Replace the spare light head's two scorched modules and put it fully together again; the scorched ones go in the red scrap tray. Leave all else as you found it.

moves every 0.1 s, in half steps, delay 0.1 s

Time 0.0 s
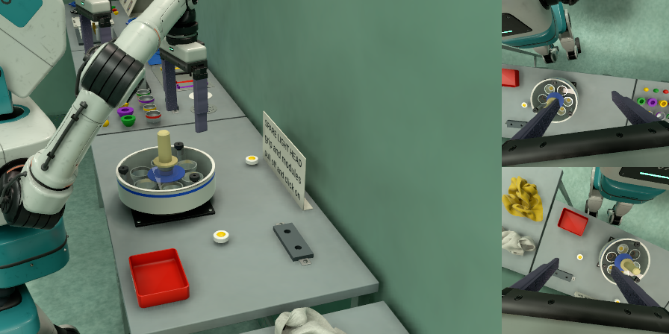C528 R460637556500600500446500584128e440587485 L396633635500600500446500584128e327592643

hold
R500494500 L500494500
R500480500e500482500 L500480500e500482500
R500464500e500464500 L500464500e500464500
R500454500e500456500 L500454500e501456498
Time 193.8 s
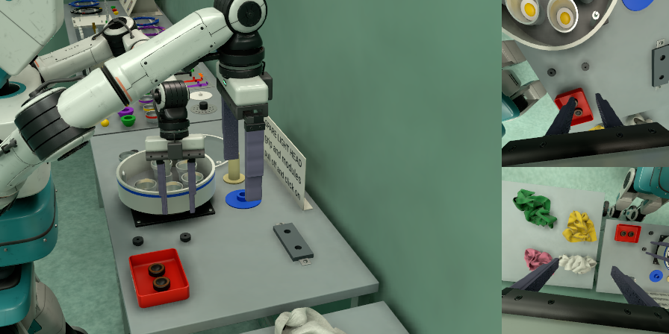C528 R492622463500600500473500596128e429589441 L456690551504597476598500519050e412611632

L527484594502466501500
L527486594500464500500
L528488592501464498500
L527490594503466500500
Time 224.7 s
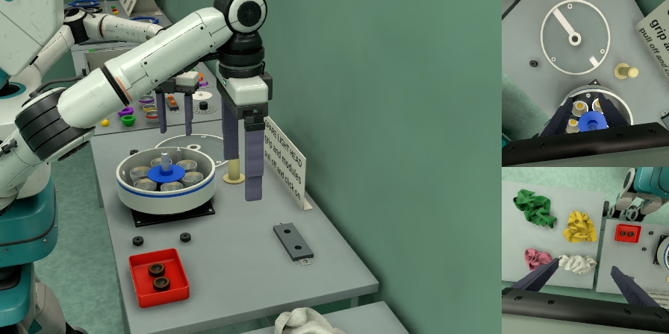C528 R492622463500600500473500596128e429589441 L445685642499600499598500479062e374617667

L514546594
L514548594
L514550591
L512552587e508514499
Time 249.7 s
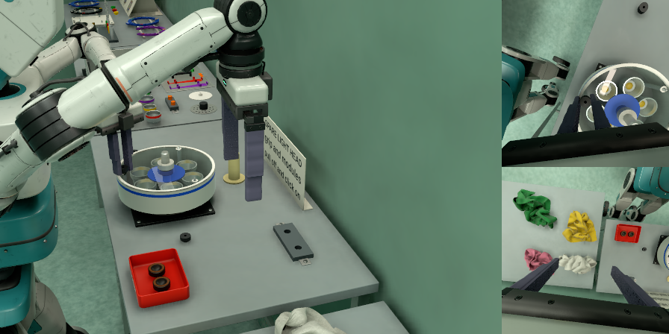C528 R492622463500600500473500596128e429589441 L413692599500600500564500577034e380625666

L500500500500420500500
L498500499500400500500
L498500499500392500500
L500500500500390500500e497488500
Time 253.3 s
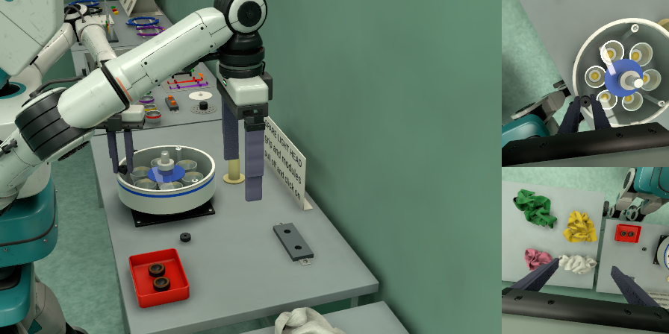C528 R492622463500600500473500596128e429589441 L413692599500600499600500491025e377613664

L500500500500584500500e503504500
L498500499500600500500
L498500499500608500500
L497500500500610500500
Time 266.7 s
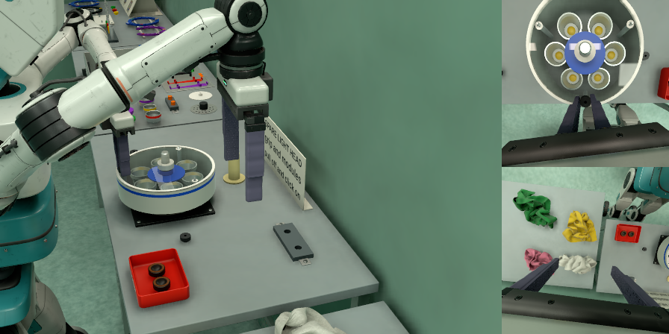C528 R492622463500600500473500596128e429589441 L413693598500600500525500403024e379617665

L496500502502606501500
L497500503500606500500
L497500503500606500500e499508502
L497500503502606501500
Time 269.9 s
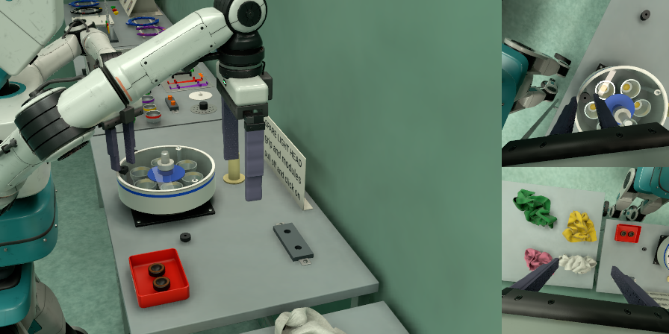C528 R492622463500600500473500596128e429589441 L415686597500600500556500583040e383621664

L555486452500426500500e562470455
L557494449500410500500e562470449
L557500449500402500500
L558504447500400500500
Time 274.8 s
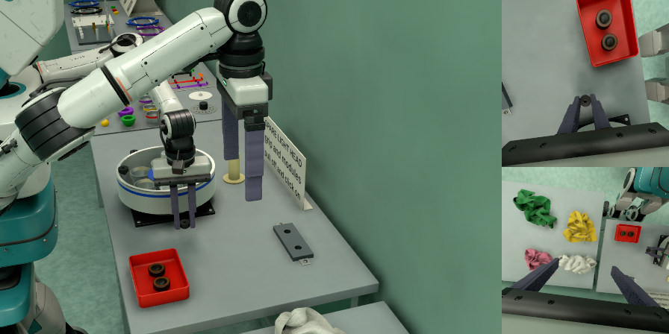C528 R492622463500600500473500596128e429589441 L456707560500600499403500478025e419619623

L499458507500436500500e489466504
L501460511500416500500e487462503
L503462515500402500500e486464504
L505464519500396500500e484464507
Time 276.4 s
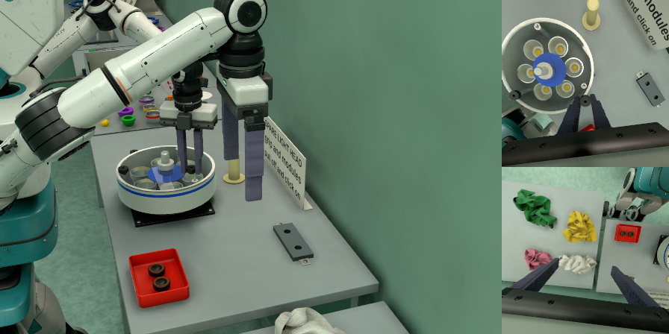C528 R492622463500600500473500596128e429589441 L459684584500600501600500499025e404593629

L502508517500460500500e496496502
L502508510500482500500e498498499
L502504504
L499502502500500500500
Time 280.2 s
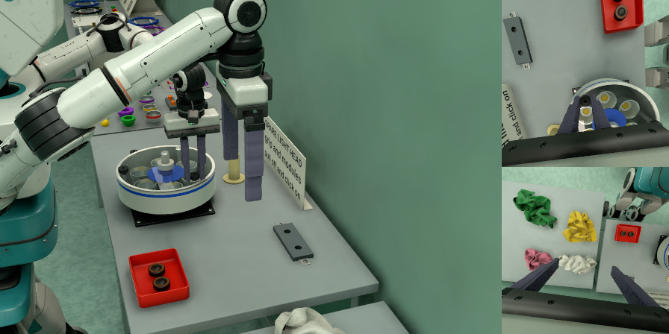C528 R492622463500600500473500596128e429589441 L460692588500600500400500490025e408614641

L502502501500606500500e500508503
L502502501500606500500
L502502501500606500500
L502502501500606500500
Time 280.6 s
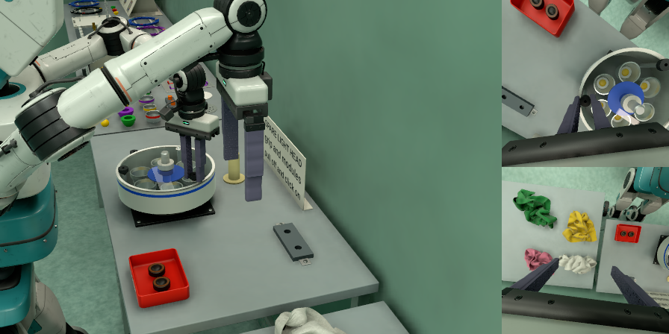C528 R492622463500600500473500596128e429589441 L460692588500600500424500565025e408617642

L502502501500606500500
L502502501500606500500
L502502501500602500500e502508501
L502502501500586500500
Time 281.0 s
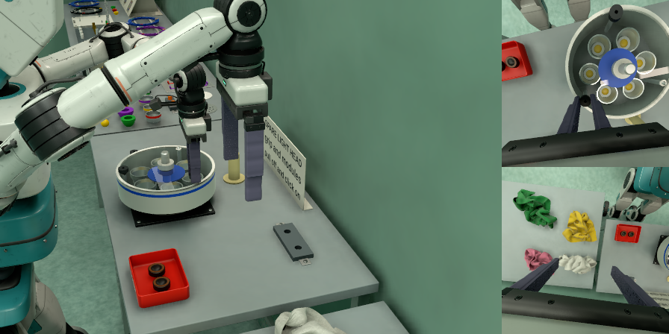C528 R492622463500600500473500596128e429589441 L460692588500600500495500600025e408620642

L502502501500562500510
L502502501500510500500
L502502501500458500500
L502502501500420500500
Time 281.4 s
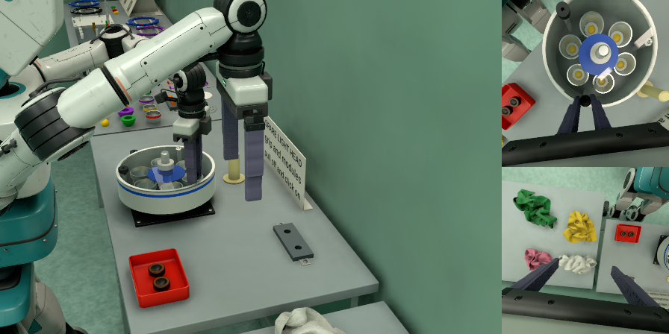C528 R492622463500600500473500596128e429589441 L460692588500600500521500598025e408620642

L500500500500398500500e497482497
L500498497500390500500
L498498499500390500500
L500500500500392500500
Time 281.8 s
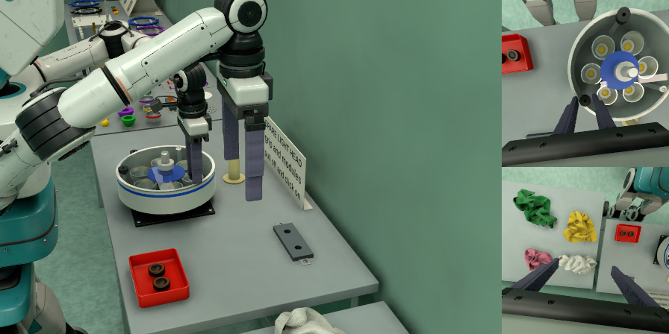C528 R492622463500600500473500596128e429589441 L460692588500600500448500585035e408617642

L502500501500392500500
L500500500498390499500e497484497
L500500500500390500500
L500500500500390500500
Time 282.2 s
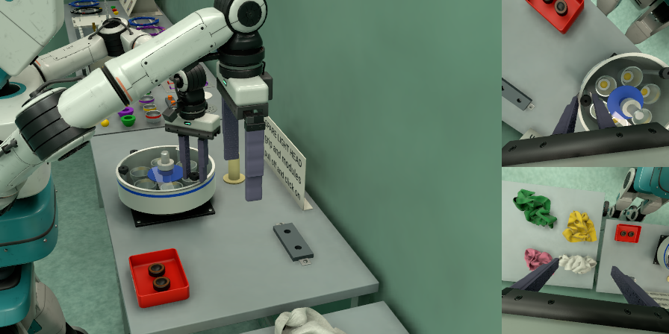C528 R492622463500600500473500596128e429589441 L460692588500600500402500519035e408614641

L500500500500390500500
L500500500500392500500e497480495
L500500500500392500500
L500500500500392500500
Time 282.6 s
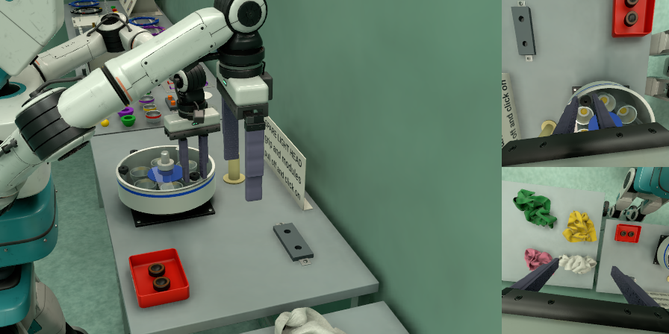C528 R492622463500600500473500596128e429589441 L460692588500600500420500440035e407611640

L500500500500390500500
L500500500500390500500e498480490
L500500500500392500500
L500498500501392498500
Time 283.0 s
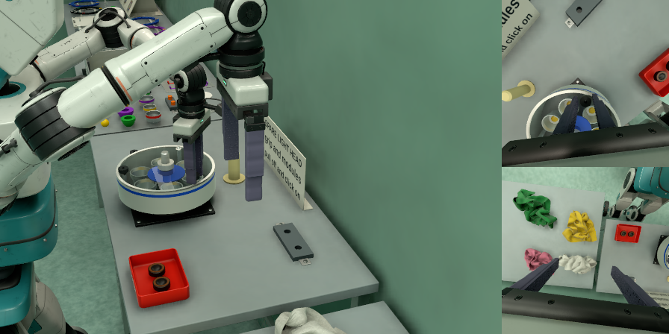C528 R492622463500600500473500596128e429589441 L460692588500600500491500400035e407607638

L500500500500390500500
L498500499500390500500e497476485
L500500500500392500500
L500500500500392500500
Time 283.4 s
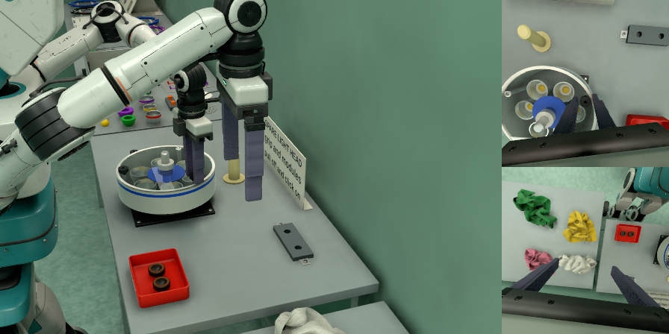C528 R492622463500600500473500596128e429589441 L460692588500600500567500426035e406602635

L500500500500390500500
L500500500500390500500
L500500500500394500483e498472477
L500500500500410500500
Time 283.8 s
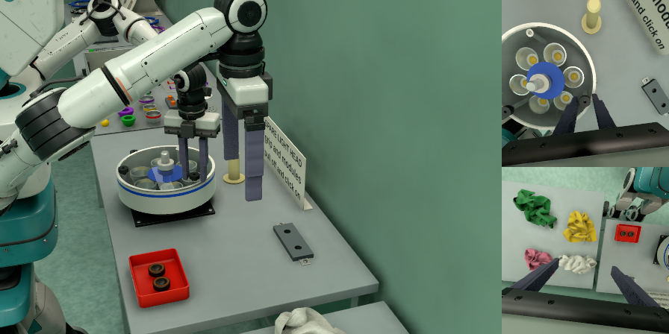C528 R492622463500600500473500596128e429589441 L460692588500600500600500500035e405597631

L500500500500432500500
L500500500500462500500
hold
hold
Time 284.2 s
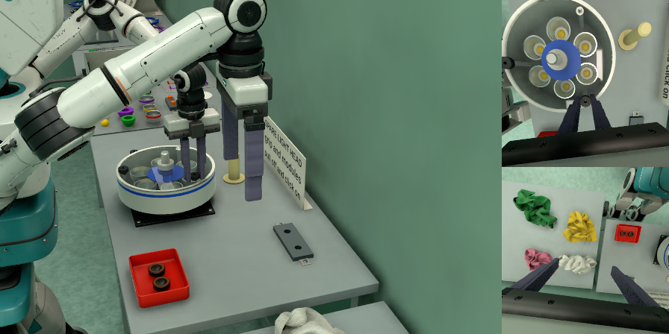C528 R492622463500600500473500596128e429589441 L460692588500600500591500542025e405595629

L502500501500500500490
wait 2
L501500498500528500500
L501500498500558500500
L500500500500584500500
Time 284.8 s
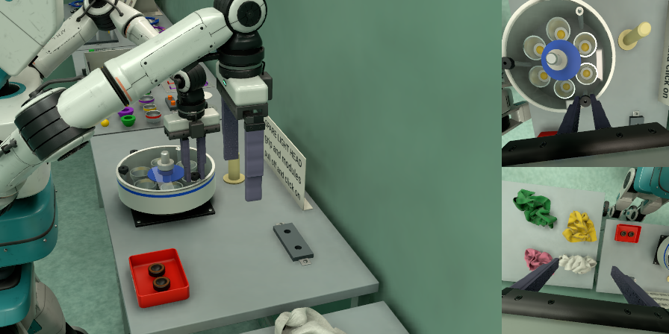C528 R492622463500600500473500596128e429589441 L460692588500600500596500528025e405596631

L500500500500602500500
L502500501500608500500
L502500501500608500500
L502500501500608500500
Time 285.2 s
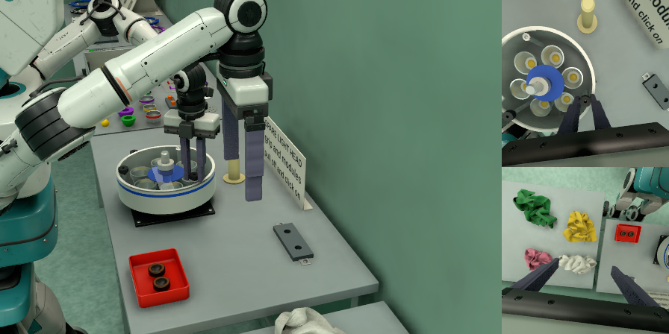C528 R492622463500600500473500596128e429589441 L460692588500600500589500454025e406602635

L500500500500610500500e502518510
L500500500500610500500
L502500501500608500500
L502500501500608500500
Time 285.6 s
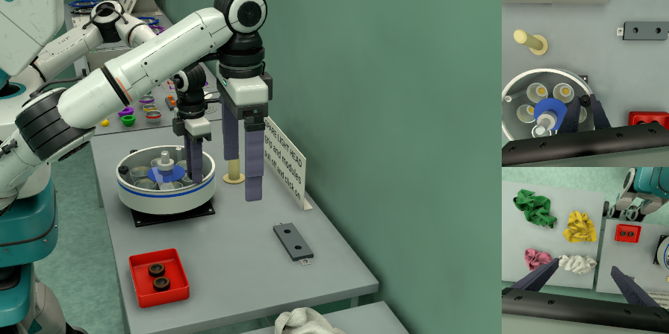C528 R492622463500600500473500596128e429589441 L460692588500600500526500403025e407607638

L502500501500610500500
L502500501500610500500e502514507
L502500501500608500500
L502500501501608498500
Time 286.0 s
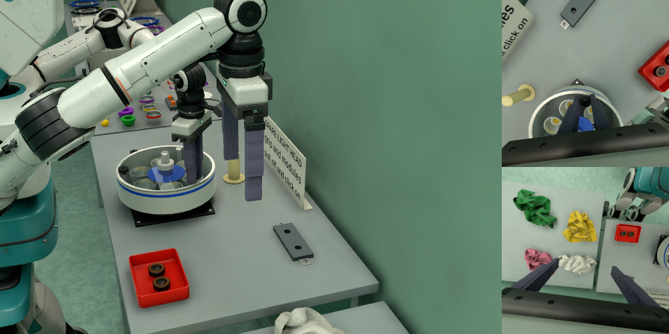C528 R492622463500600500473500596128e429589441 L460692588500600500446500416025e407611640

L502500501500610500500
L502500501500610500500
L502500501500608500500e499508504
L502500501500608500500
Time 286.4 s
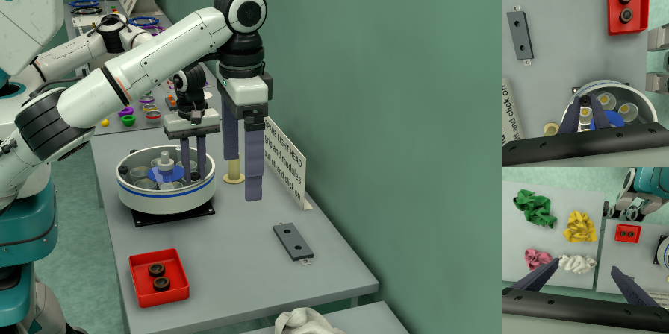C528 R492622463500600500473500596128e429589441 L460692588500600500401500484025e408614641

L502500501500610500500
L502500501500610500500
L502500501498610499500
L502500501500608500500e500508503
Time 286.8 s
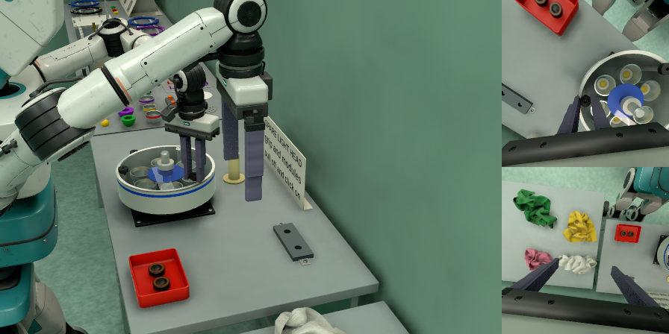C528 R492622463500600500473500596128e429589441 L460692588500600500422500562025e408618642

L502500501500608500500
L502500501498610499500
L502500501500608500500
L502500501500590500500
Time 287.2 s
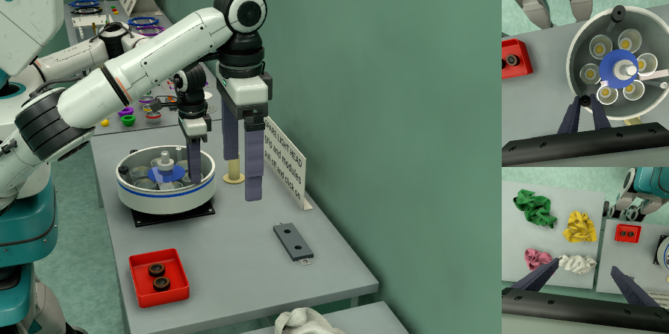C528 R492622463500600500473500596128e429589441 L460692588499600500493500600025e408620642

L503500500498564499510
L502500501500512500500e497492500
L502500501500458500500
L501500498498420499500
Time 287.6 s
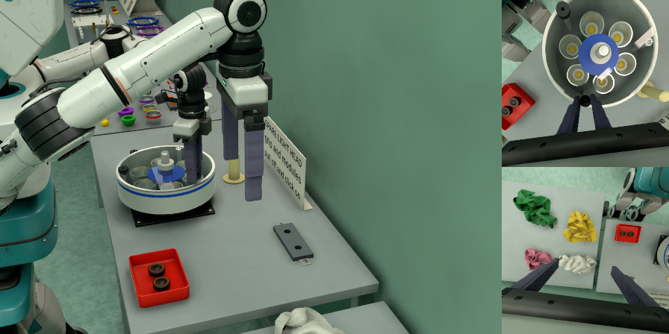C528 R492622463500600500473500596128e429589441 L460692589500600500521500598035e408620642

L500500497498400499500
L498500499500392500500
L498500499500390500500
L500500500500390500500e498484496
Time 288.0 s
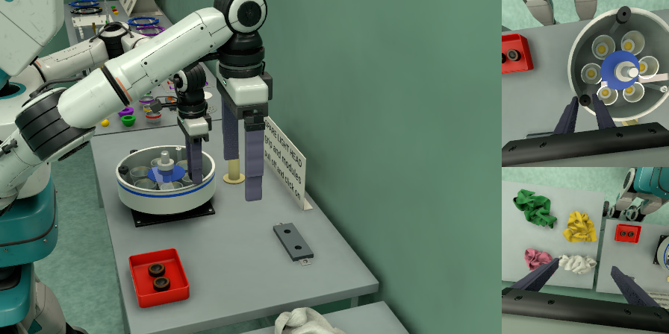C528 R492622463500600500473500596128e429589441 L460692588500600500448500585035e408618642

L500500500500392500500
L500500500500392500500
L500500500499390502500e498484496
L500500500500390500500
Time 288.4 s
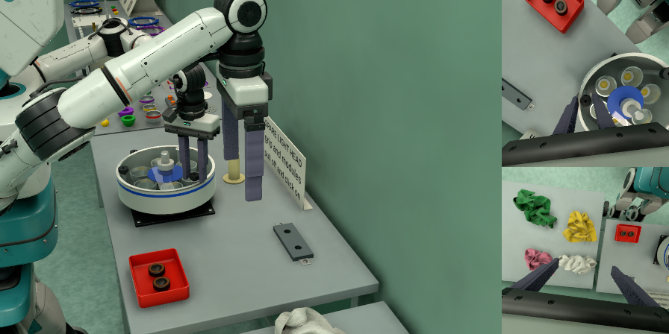C528 R492622463500600500473500596128e429589441 L460692588500600500402500519035e408615641

L500500500500390500500
L498500499500392500500
L500500500501392498500
L500500500500390500500e496478492
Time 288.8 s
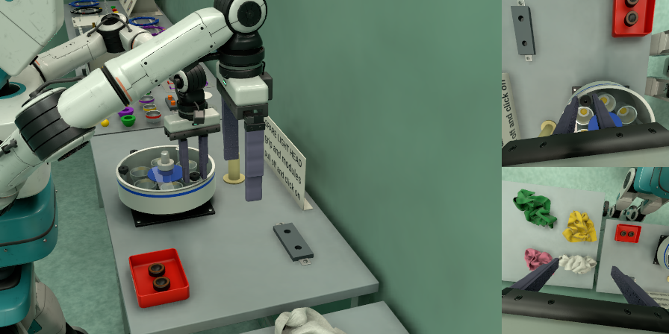C528 R492622463500600500473500596128e429589441 L460692588500600500420500440035e407612640

L500500500500390500500
L502498501500392500500
L500500500500392500500
L500500500500390500500
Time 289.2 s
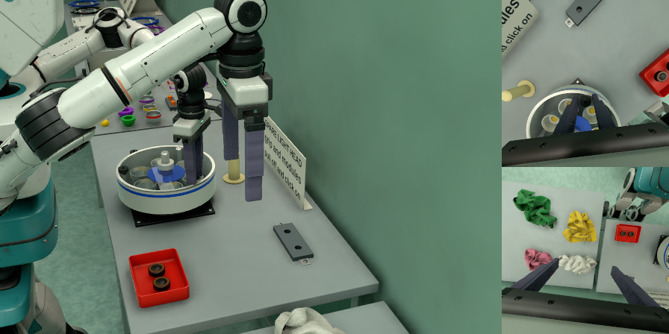C528 R492622463500600500473500596128e429589441 L460692588500600500491500400035e407608638

L500500500501390498500e497476487
L500500500501392498500
L498500499500392500500
L500500500500390500500
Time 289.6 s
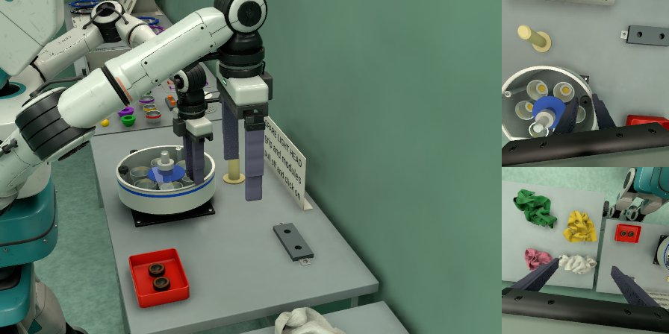C528 R492622463500600500473500596128e429589441 L460692588500600500567500426035e406603636

L500500500500390500500e497474482
L500500500500392500500
L500498500500394500483
L500500500500410500500
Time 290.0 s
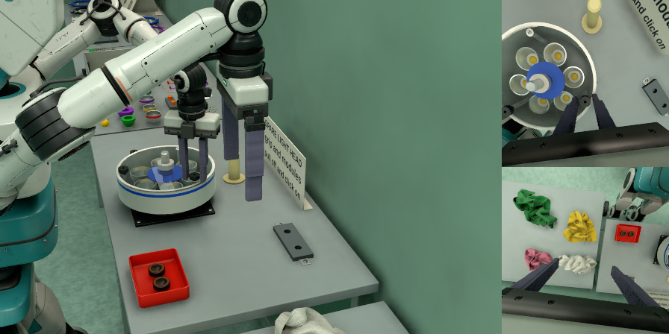C528 R492622463500600500473500596128e429589441 L460692588500600500600500500035e405598632

L500500500500432500500
L500500500500462500500
L503500500500486500500
L501500498500498500500
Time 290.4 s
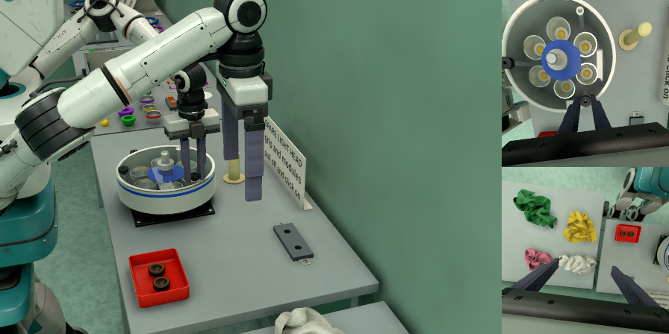C528 R492622463500600500473500596128e429589441 L460692588500600500591500542025e405596630

hold
L500500500500502500490
hold
hold
L503500500500528500500
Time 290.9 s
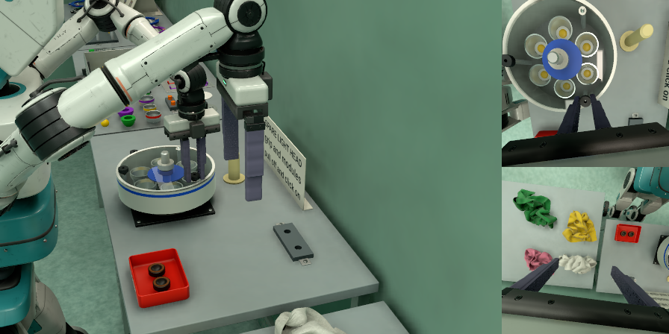C528 R492622463500600500473500596128e429589441 L460692588500600500591500542025e405596630

L503500500500558500500
L501500498500584500500
L500500500500602500500
L500500500500608500500
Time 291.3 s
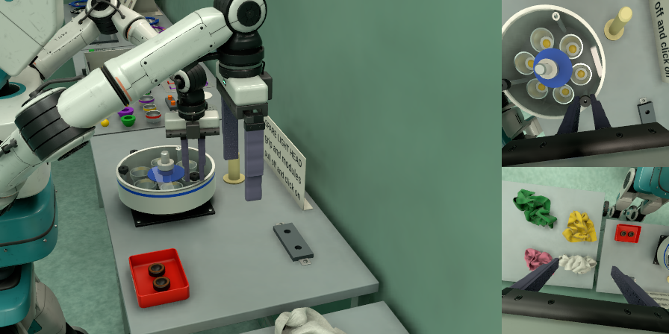C528 R492622463500600500473500596128e429589441 L460692588500600500600500494025e406600633

L500500500500608500500e504520514
L500500500500610500500
L500500500500610500500
L500500500500608500500
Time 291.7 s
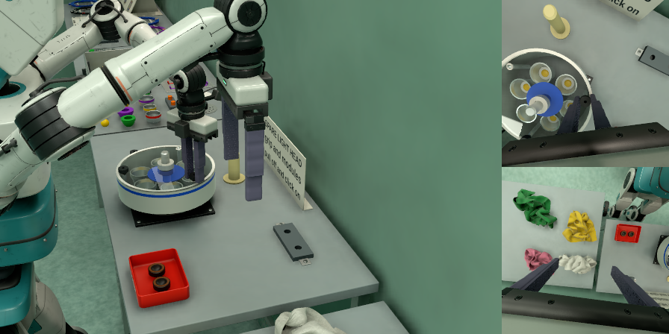C528 R492622463500600500473500596128e429589441 L460692588500600501563500422025e407605637

L502500501500608500500
L502500501500610500500e502516507
L502500501500610500500
L502500501500608500500
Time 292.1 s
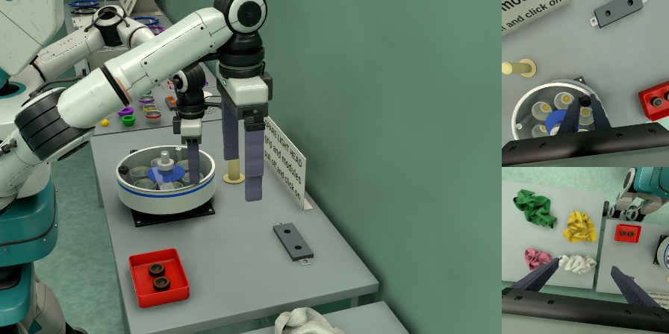C528 R492622463500600500473500596128e429589441 L460693588500600500484500401025e407609639

L502500501500608500500
L502500501500610500500
L502500501500610500500e502512504
L502500501500608500500
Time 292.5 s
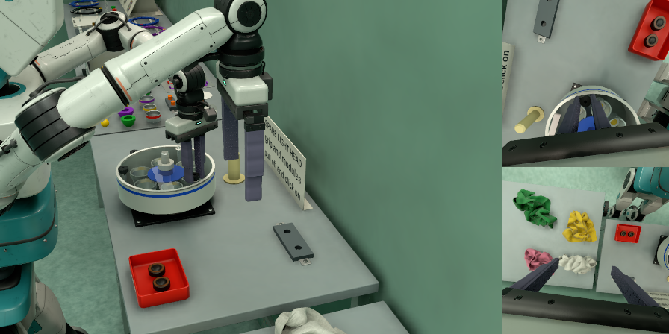C528 R492622463500600500473500596128e429589441 L460693588500600500416500445025e407613641

L502500501500608500500
L502500501500610500500
L502500501500610500500
L502500501500610500500e502508501
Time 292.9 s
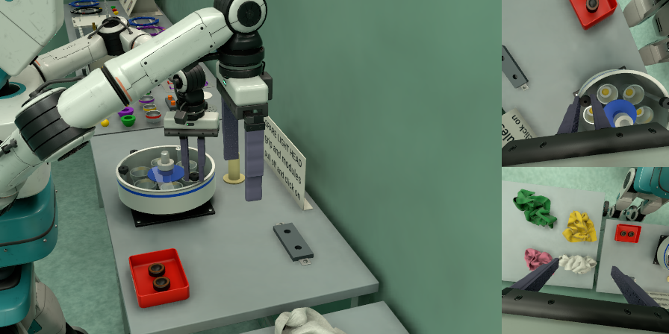C528 R492622463500600500473500596128e429589441 L460693588500600500403500525025e408617642

L502500501500608500500
L502500501500608500500
L502500501500610500500
L502500501500610500500
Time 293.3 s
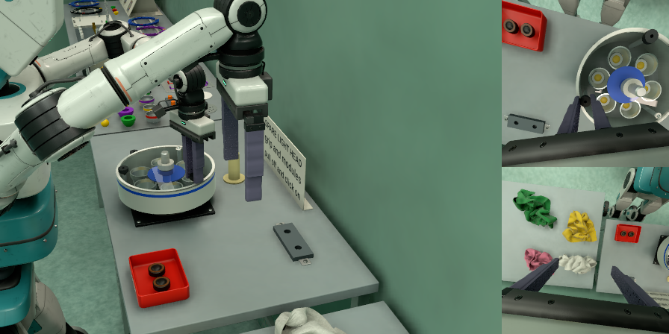C528 R492622463500600500473500596128e429589441 L460693588500600500453500588025e408619642

L502500501500606500500e503508500
L502500501500590500500
L502500501500566500510
L502500501500512500500
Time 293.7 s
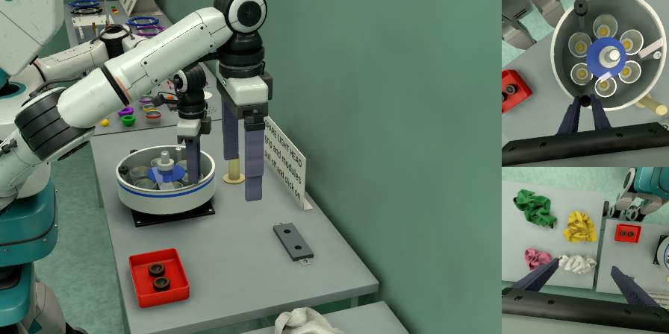C528 R492622463500600500473500596128e429589441 L460693588500600500524500597025e408621643

L503500500500456500500
L503500500500418500500e497484497
L503500500500398500500
L498500499500392500500
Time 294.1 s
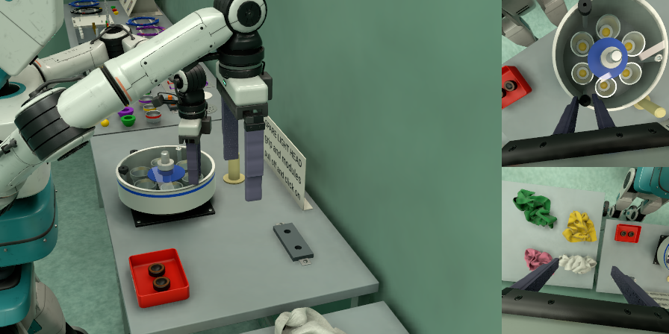C528 R492622463500600500473500596128e429589441 L460693588500600500487500599035e408619642

L498500499500390500500
L500500500500390500500
L500500500500392500500e498484496
L500500500500392500500
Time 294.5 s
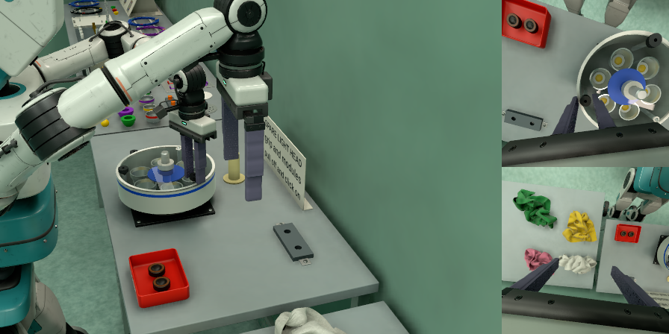C528 R492622463500600500473500596128e429589441 L460693588500600500418500557035e408617642

L498498499500390500500
L500500500500390500500
L500500500500392500500e498484496
L500500500500392500500
